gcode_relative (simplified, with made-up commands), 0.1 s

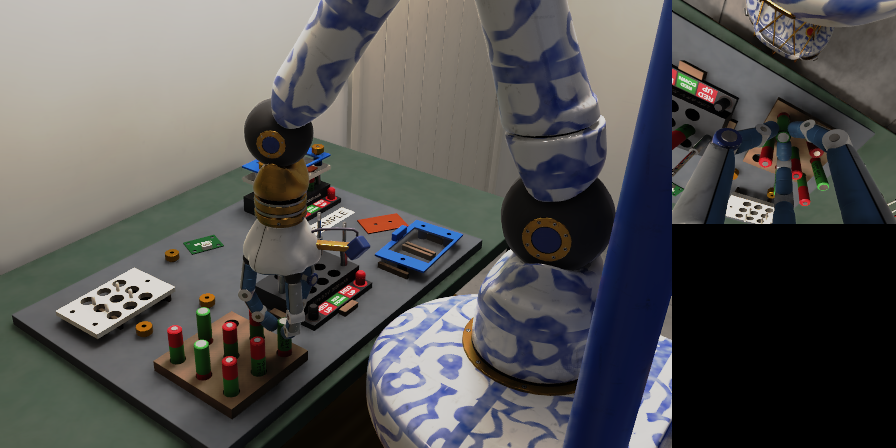R 335 116 83, 0 0 -100, 0 100 0, 13, tips 0 -15 146, 12 7 146, -12 7 146. Base. Camera -161 666 630, 53 -70 -48, -79 -61 2

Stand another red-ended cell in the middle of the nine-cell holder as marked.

G91 G1 X0.0 Y0.0 Z2.8 A0.0 B0.0 C0.0 S0.3
